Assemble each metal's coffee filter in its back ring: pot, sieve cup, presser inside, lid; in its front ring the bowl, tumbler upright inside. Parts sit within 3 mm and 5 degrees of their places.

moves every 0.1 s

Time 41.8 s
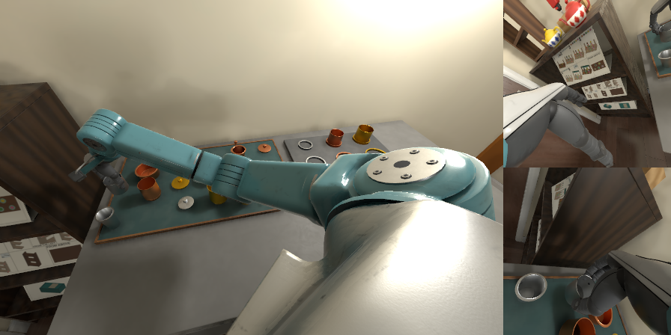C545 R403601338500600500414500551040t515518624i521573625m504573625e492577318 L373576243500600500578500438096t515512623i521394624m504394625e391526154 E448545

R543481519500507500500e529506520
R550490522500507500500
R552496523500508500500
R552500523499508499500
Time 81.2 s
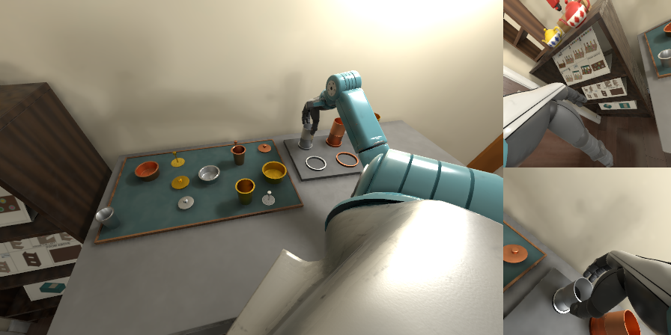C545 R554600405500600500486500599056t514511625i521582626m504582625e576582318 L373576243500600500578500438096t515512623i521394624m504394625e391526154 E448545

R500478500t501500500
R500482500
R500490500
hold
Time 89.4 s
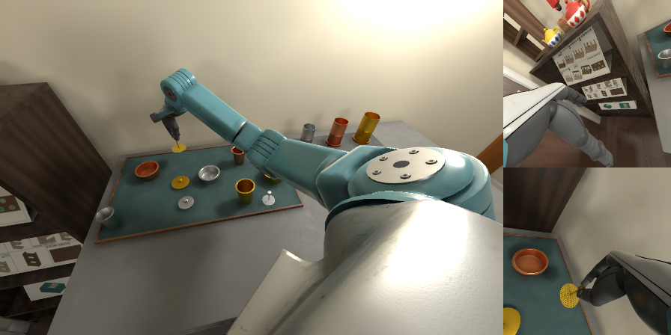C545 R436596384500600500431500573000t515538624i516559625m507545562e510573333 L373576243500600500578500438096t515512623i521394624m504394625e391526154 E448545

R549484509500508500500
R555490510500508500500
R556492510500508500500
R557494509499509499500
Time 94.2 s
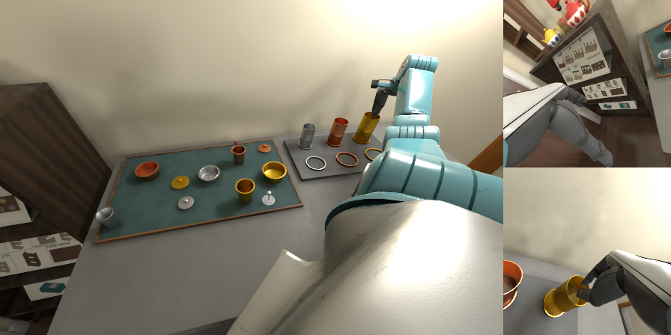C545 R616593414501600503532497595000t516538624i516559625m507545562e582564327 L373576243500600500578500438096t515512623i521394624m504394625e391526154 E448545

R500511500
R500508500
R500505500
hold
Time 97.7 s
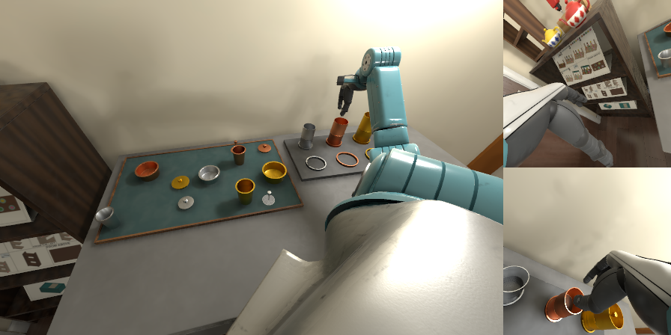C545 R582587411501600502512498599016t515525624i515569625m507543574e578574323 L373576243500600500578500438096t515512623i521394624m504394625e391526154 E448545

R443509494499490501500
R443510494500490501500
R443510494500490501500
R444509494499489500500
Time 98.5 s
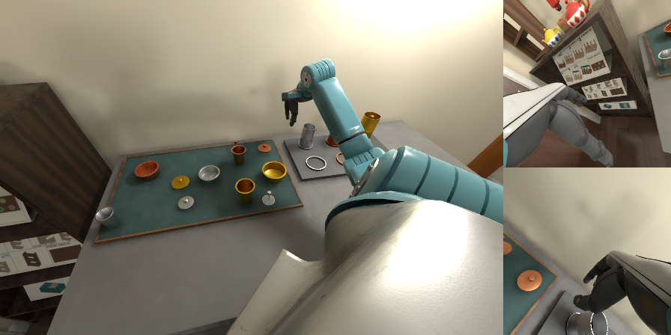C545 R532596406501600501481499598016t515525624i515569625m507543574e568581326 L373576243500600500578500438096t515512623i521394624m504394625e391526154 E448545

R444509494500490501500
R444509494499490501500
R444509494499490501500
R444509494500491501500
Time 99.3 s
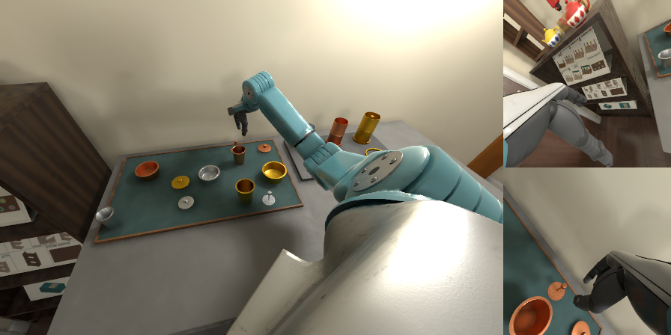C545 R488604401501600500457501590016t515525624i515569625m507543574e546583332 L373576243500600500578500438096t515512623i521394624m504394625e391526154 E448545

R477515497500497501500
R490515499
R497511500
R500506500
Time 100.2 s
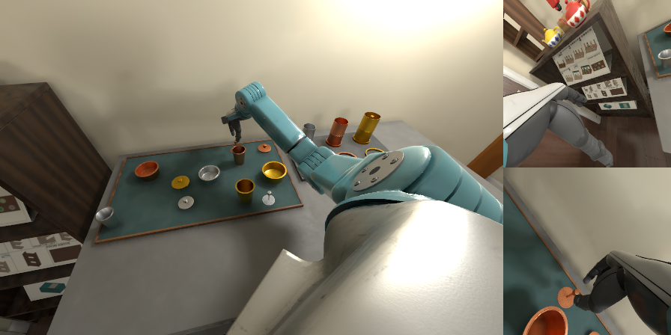C545 R484610401500600500456500590013t515527624i515567625m507543574e542585331 L373576243500600500578500438096t515512623i521394624m504394625e391526154 E448545

R501511500i500495500
R500511500t500504500i500495500
R500510500i500495500
R500507500t500503500i501495500
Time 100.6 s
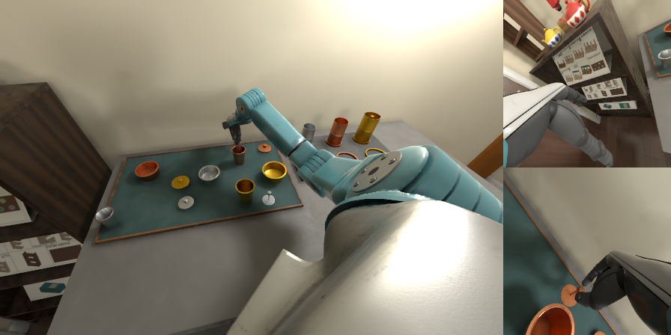C545 R484614401500600500456500590006t515531624i515561626m507543574e543586329 L373576243500600500578500438096t515512623i521394624m504394625e391526154 E448545

R500504500t500504500i501495500
Ri501495500
Rt499504500i500495500
Rt500501500i500498499
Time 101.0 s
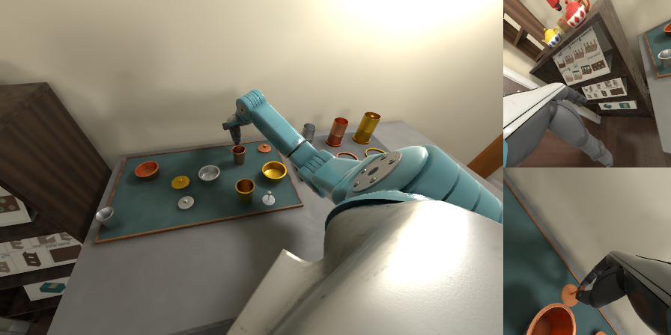C545 R484615401500600500456500590001t515534625i516558626m507543574e543587329 L373576243500600500578500438096t515512623i521394624m504394625e391526154 E448545

Rt501505498i501494497m500500499
Rt501510497i502490496m500500497
Rt501511496i502489496
Rm500500497
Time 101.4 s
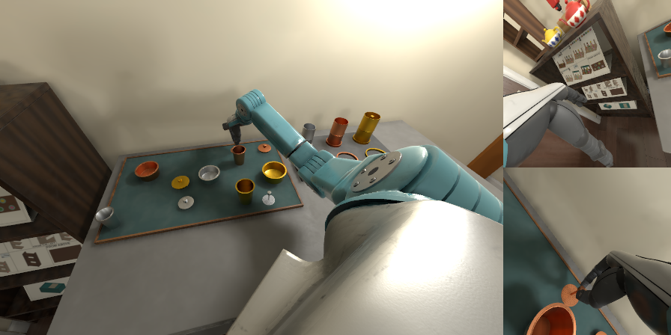C545 R484615401500600500456500590000t515535624i516556625m507544571e543587329 L373576243500600500578500438096t515512623i521394624m504394625e391526154 E448545

Rt501511497m500500497
Rm500500497
R500497500m500500497
R500493500
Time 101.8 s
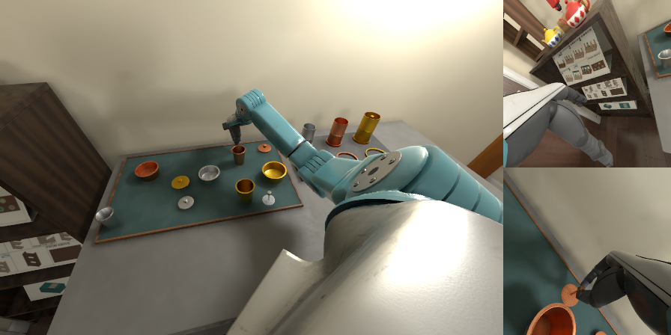C545 R484614401500600500456500590000t515535624i516556625m507544568e543587329 L373576243500600500578500438096t515512623i521394624m504394625e391526154 E448545

R500488500m500500497
R500484500
R500484500
R500486500m500501497
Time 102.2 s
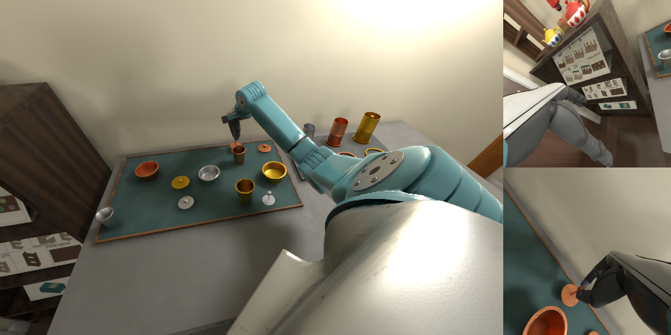C545 R484608401500600500456500590000t515535624i516556625m507544565e542585331 L373576243500600500578500438096t515512623i521394624m504394625e391526154 E448545

R500492500
hold
hold
hold
R504493501
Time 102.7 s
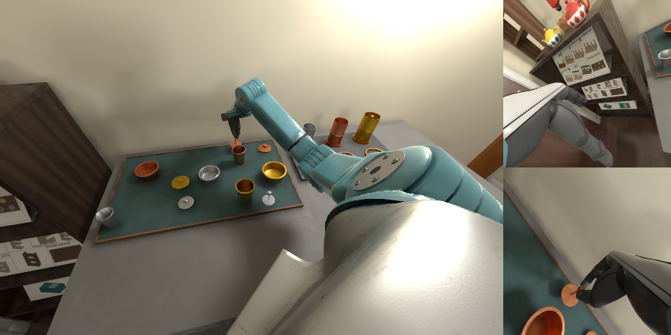C545 R484607401500600500456500590001t515535624i516556625m507545563e542584331 L374576243500600500578500438096t515512623i521394624m504394625e391526154 E448545

R510487501500501500500
R521483502500503500500
R532484503500504500500
R544484504500505500500
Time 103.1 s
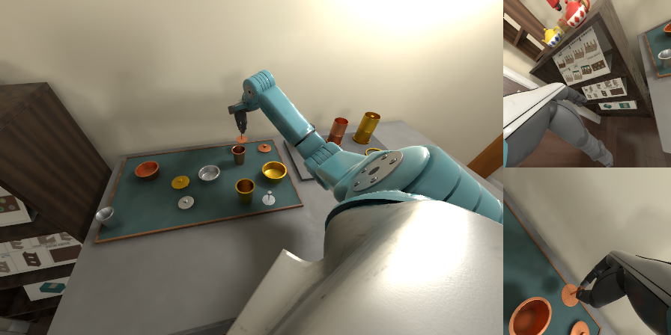C545 R492601402500600500459500591001t515535624i516556625m507545563e547582332 L374576243500600500578500438096t515512623i521394624m504394625e391526154 E448545

R551483505500506500500
R554483505500507499500
R554483505500508499500
R554483505499509500500
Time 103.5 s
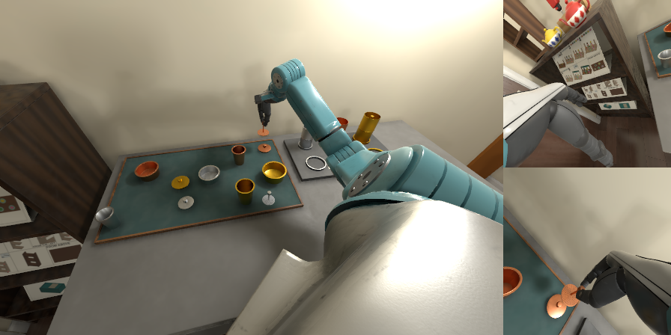C545 R511595404500600500466500594001t515535624i516556625m507545563e560580330 L373576243500600500578500438096t515512623i521394624m504394625e391526154 E448545

R554482505499509500500
R554483505500509499500
R553483505500508499500
R553483505500509499500
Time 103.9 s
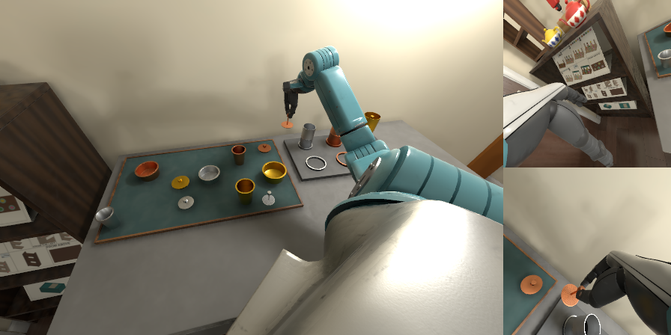C545 R536587406500600500480500598001t515535624i516556625m507545563e569577328 L373576243500600500578500438096t515512623i521394624m504394625e391526154 E448545

R554483506500509499500
R554483505500509499500
R554483505500508500500
R554483505500508500500
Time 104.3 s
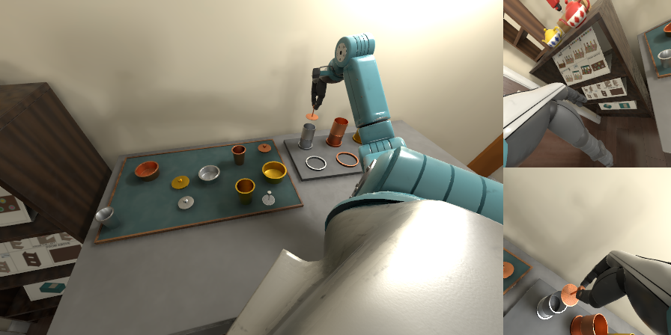C545 R558580408499600500492500600001t515535624i516556625m507545563e574573327 L373576243500600500578500438096t515512623i521394624m504394625e391526154 E448545

R554484505500508499500t502511497
R552490505500507499500
R548499505500506499500
R535511504500505499500
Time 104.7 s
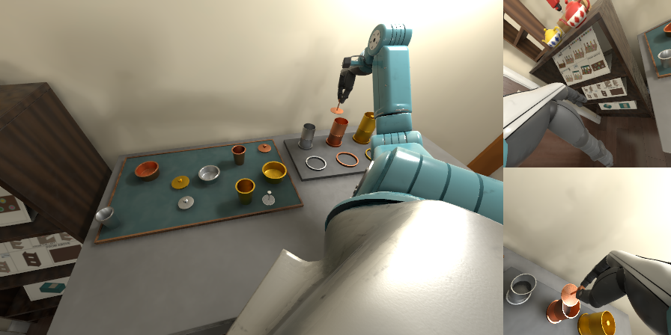C545 R580576410499600500502500600001t516535624i516557625m507545563e578568327 L374576243500600500578500438096t515512623i521394624m504394625e391526154 E448545

R522521502500504499500
R510522501
R503516500
R500509500
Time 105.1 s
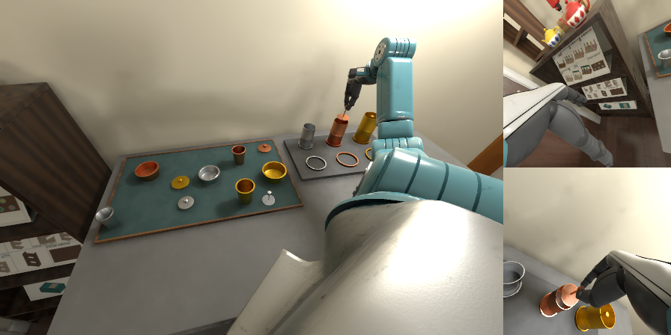C545 R586583410500600500505500600001t516535624i516557625m507545563e578572325 L373576243500600500578500438096t515512623i521394624m504394625e391526154 E448545

hold
hold
hold
R499502500
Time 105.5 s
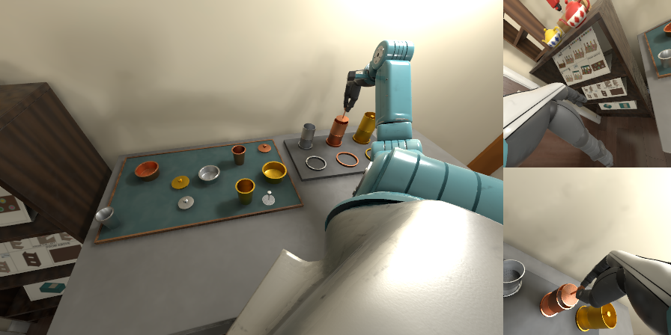C545 R586584410500600500505500600001t516535624i516557625m507545563e578572325 L373576243500600500578500438096t515512623i521394624m504394625e391526154 E448545

R498505500
R499508500
R500509499
R500511500
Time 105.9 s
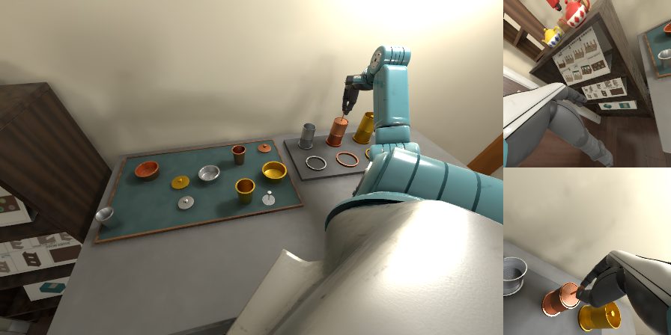C545 R586588410500600500505500600001t516535624i516557625m507545563e578574324 L374576243500600500578500438096t515512623i521394624m504394625e391526154 E448545

R500513500
R500517500
R500518500
R500516500
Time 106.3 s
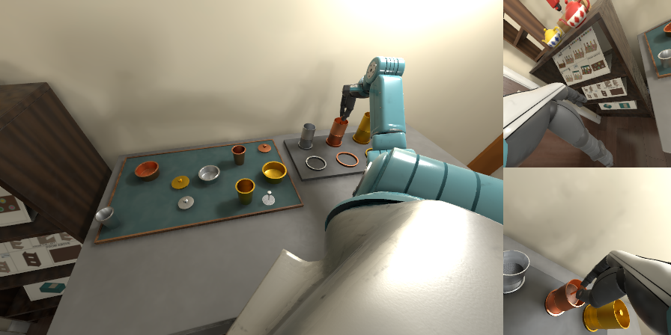C545 R585594410500600500505500600001t516535624i516557625m507545563e577577323 L374576243500600500578500438096t515512623i521394624m504394625e391526154 E448545

R500513500
R500510500
R500508500
R500504500500501500500
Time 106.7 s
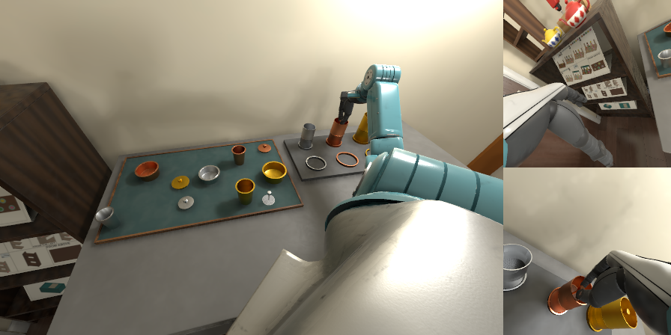C545 R585598410500600500506500600001t516535624i516557625m507545563e576579322 L374576243500600500578500438096t515512623i521394624m504394625e391526154 E448545

R500501500
hold
hold
R500500500500498500500t501506498i501495498
R500500500500496500500t500501500i500499500
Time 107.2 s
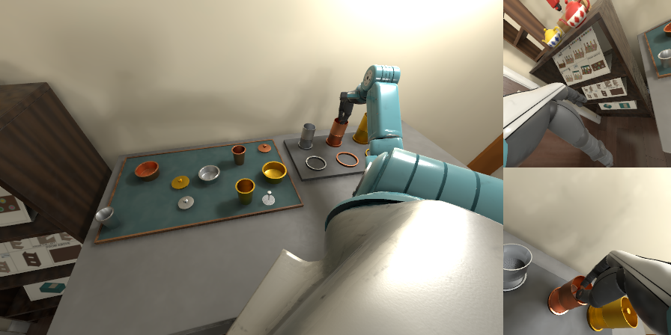C545 R585599410500600500505500600001t516535624i516557625m507545563e576579321 L373576243500600500578500438096t515512623i521394624m504394625e391526154 E448545

Rt500499500i500501500
Rt500498500i500501500
Rt500498500i500502500
hold
R500499500
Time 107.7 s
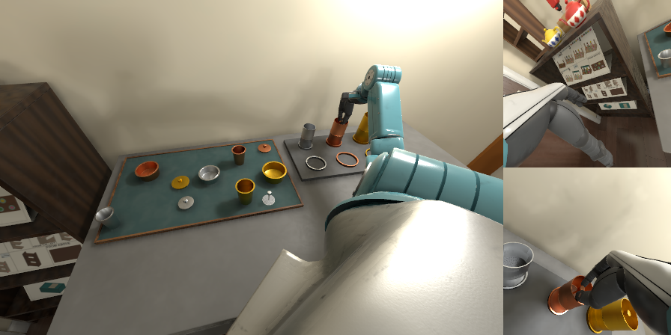C545 R585599410500600500503500600004t515533624i516559625m507545563e576579321 L373576243500600500578500438096t515512623i521394624m504394625e391526154 E448545

hold
R500495500
R500490500
R500483500m500500502
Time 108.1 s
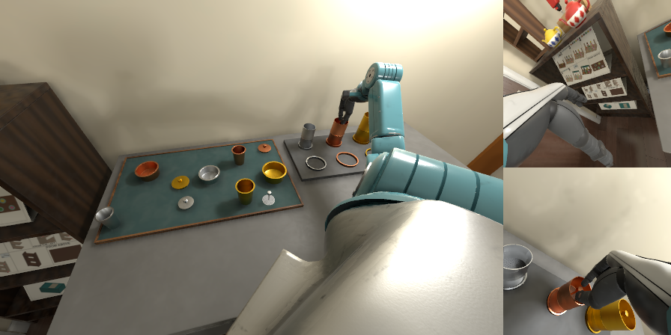C545 R586596410500600500503500600005t515532624i516560626m507545563e577578322 L373576243500600500578500438096t515512623i521394624m504394625e391526154 E448545

R500478500500499500500i499501500m500499507
R500477500m500500506
R500482500i499501500m500500503
R500490500m499498504
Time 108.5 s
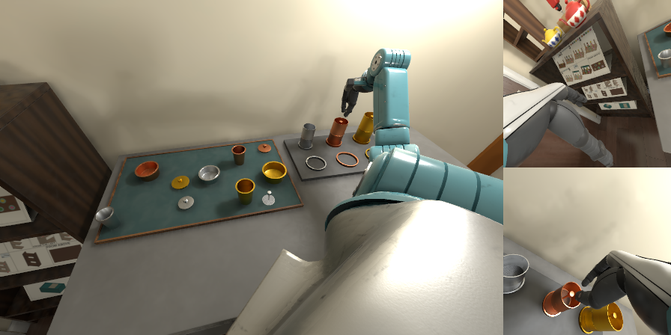C545 R585588410500600500502500600005t515532624i516561626m507544569e578574324 L373576243500600500578500438096t515512623i521394624m504394625e391526154 E448545

Rm499498504
Rm499500505
Rm500500502
Rm500501502
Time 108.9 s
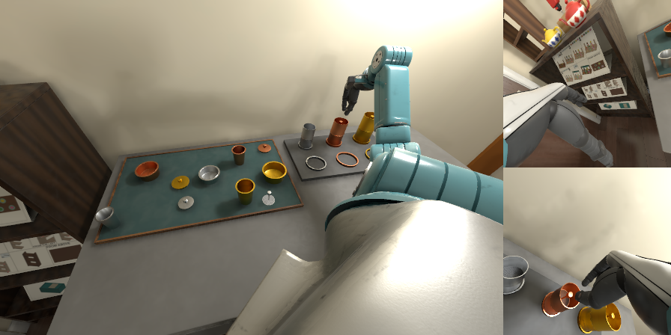C545 R585587410500600500502500600005t515532624i515561626m506543573e578574324 L373576243500600500578500438096t515512623i521394624m504394625e391526154 E448545

R498497499500499500500t500495500i500505500
R496493496500497500500t500492500i500508500
R492493491500494500500
R486497485500490500500
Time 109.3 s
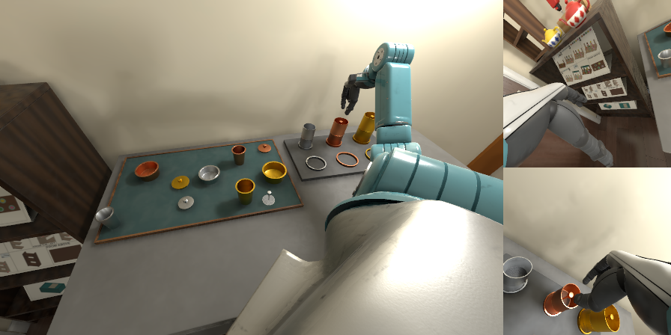C545 R584585408500600500498500600014t515526625i516568626m506543574e578574324 L373576243500600500578500438096t515512623i521394624m504394625e391526154 E448545

R481502481500485500500
R478505479500482500500
R477506478499481500500
R478506478499481500500e502510489
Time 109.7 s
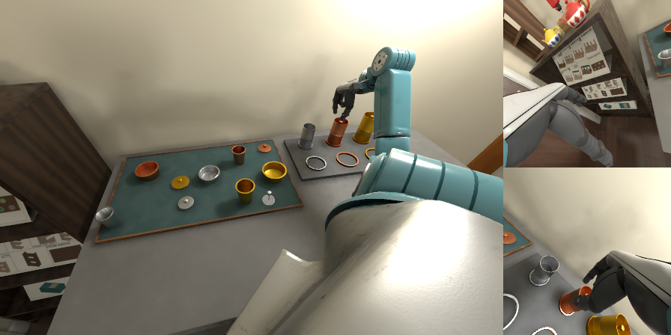C545 R575586400501600501474500597017t515524624i516569626m506543574e577580320 L373576243500600500578500438096t515512623i521394624m504394625e391526154 E448545

R479506479499480501500
R480507480499480501500
R480506481500480501500
R480506481500480500500
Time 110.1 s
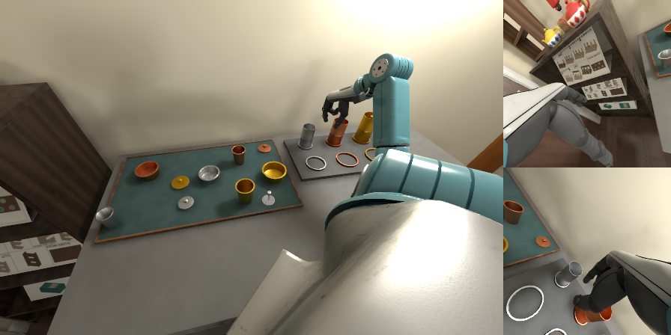C545 R566589392500600501448500586017t515524624i516569626m506543574e578584316 L373576243500600500578500438096t515512623i521394624m504394625e391526154 E448545

R481505481500480500500e504503493
R481506481499480500500e511498490
R482505482499481500500e516494489
R482505482499481501500e512496492
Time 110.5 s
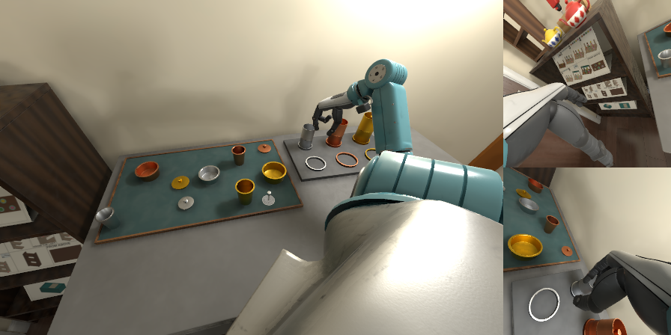C545 R558592384501600501426500567017t515524624i516569626m506543574e581584312 L373576243500600500578500438096t515512623i521394624m504394625e391526154 E448545

R482505482499481501500e509497494
R482506483500480500500e510495494
R482505483500480500500e508496496
R483505482499480501500e504497498
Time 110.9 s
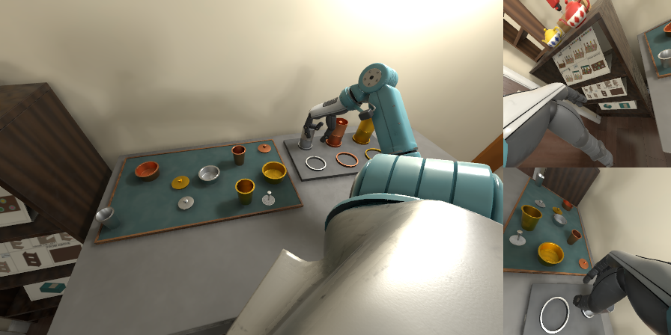C545 R551594377501600501410500544017t515524624i516569626m506543574e585582310 L373576243500600500578500438096t515512623i521394624m504394625e391526154 E448545

R483505483499481501500e507494498
R482505483500481500500e507493498
R482505482500480500500e503497500
R482505482500480500500e501497502
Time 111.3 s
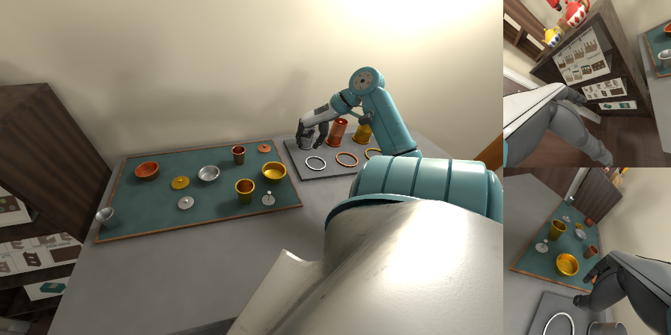C545 R543596369500600501401500517017t515524624i516569626m506543574e587580309 L373576243500600500578500438096t515512623i521394624m504394625e391526154 E448545

R482506483499481500500e506492502
R482505483499481500500e506490503
R482505482499480501500e502494504
R482505482500480501500
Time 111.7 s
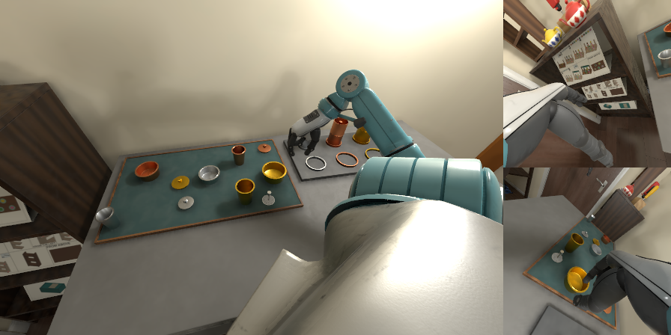C545 R536598362500600500401500489017t515524624i516569626m506543574e589577311 L373576243500600500578500438096t515512623i521394624m504394625e391526154 E448545

R481505481500481500500
R481505481500481500500
R481506481500480500500
R480506480499480500500
